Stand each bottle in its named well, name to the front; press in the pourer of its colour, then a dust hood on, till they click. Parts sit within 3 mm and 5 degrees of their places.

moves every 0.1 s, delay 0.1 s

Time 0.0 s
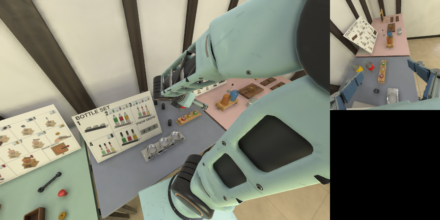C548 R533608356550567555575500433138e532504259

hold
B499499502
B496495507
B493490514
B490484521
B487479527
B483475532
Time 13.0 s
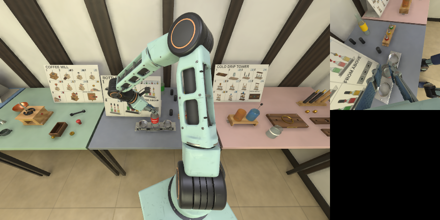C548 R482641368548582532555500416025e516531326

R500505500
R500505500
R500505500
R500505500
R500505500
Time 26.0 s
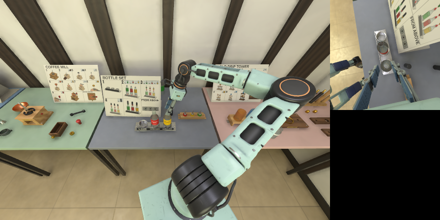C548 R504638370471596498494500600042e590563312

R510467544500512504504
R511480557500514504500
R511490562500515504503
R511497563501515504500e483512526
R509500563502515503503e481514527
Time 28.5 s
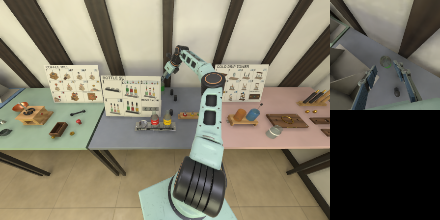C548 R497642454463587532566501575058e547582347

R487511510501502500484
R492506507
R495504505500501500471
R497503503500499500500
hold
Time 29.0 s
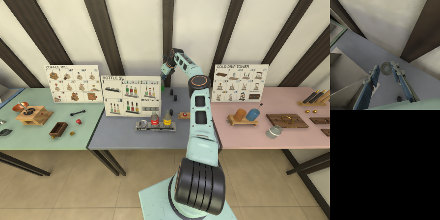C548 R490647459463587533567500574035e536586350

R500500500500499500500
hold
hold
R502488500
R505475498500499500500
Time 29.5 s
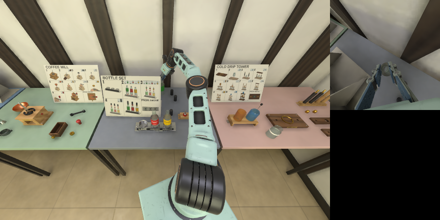C548 R490647460463587532566500575024e534587351

R514461493500498500500
R525455486500497500500
R534454479500494500500
R538457474500492500500
R538460469500492501500
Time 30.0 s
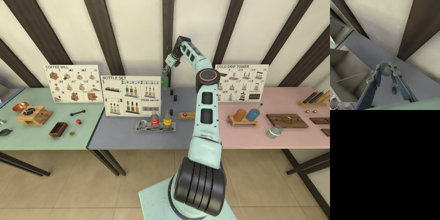C548 R500627454462587531562500579024e545576347

R534462463500492501500
R527463456499491500500
R515465452499491500500
R499468448499491500500
R484472446499491501500
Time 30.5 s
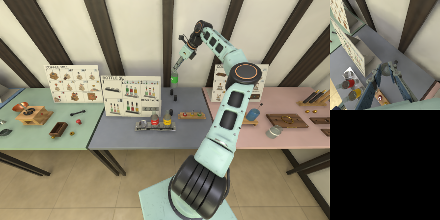C548 R516607433457587525549499587024e569564332

R470478448499491501500
R462484451499491500500
R457490454499491500500
R453494455499491501500
R452500457499491501500
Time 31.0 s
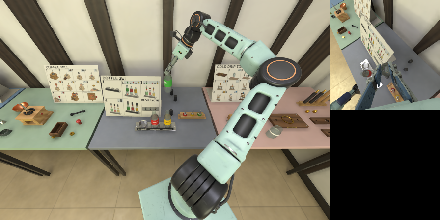C548 R501596405455587518535499594024e578554319

R451505458500491501500
R453512460500492501500
R454520460499491501500
R459529464499491501500
R464537467499492500500
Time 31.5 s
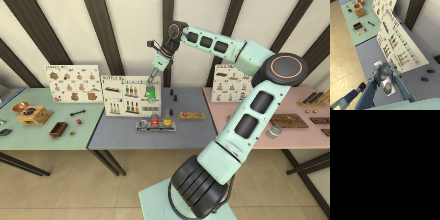C548 R476602382452587510519499598024e576551319

R472545473500492500500
R480549480500492500500
R489545489499493501500
R494538494499495501500
R498527497500496500500e500517508
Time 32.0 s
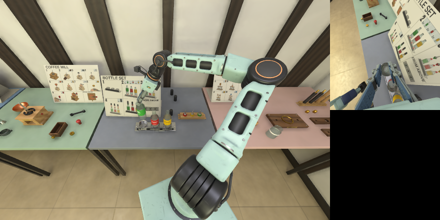C548 R462625369451587503505500600024e574558325

R500517498
R500510500
R500507500
R500504500
R501502500
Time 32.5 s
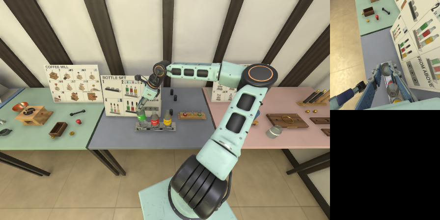C548 R461635369451587501501500600024e574563328

R501501500
hold
hold
R500500500500498500500
R500502499500492500500
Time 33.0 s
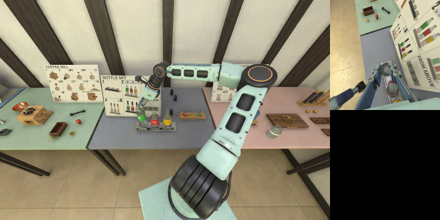C548 R462635369451587501501500600024e574563328

R500503499500487500500
R500504500500484500500
R499505500500483500500
R499506501500483500500
R500505501500483500500
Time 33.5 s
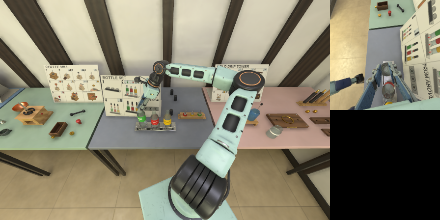C548 R461638369452587487474500597024e572571333

R500505500500484500500
R500505500501484500500
R500505500501483500500
R500505501500483500500
R499506501500484500500
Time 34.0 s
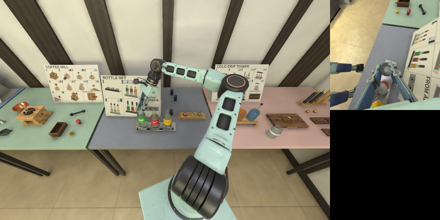C548 R461640369459587473445500583024e565578339

R499505500500485500500
R500505500501490500500
R500505500
R500505500
R500505500
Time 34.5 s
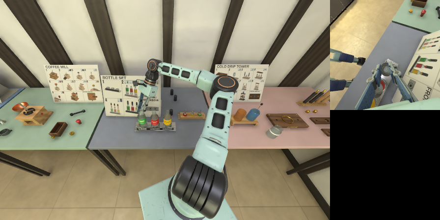C548 R461644369464587466431500572024e559582343

R500505500
R500505500
R500505500
R500506500
R500500500
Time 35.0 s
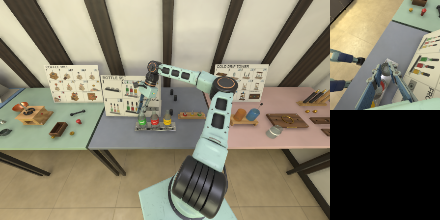C548 R461646369464587466431499572024e559583343

hold
hold
hold
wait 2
R500500500500500500518
hold
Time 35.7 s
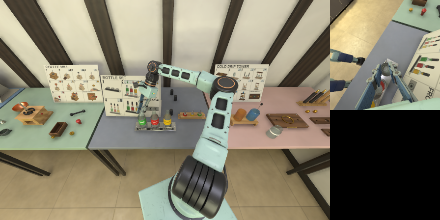C548 R461646369464587466431500572024e559583343

hold
hold
R500499501
R501490501
R502479500500501500500
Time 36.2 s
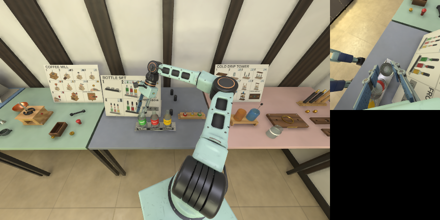C548 R461646369464587466431500572042e559583343

R512471502500508500500
R524469506499516500500
R535475509499524500500
R542485511500530500500
R546494511500533500500
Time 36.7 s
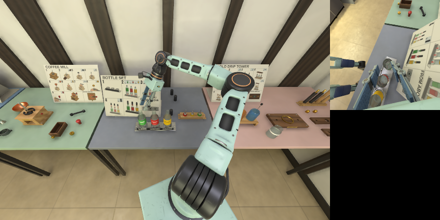C548 R471632372458587475449500586042e570574335

R546499512500533501500
R545503513500533500500
R546506513499533500500
R546508512499533500500e523486459
R546510512500534500500
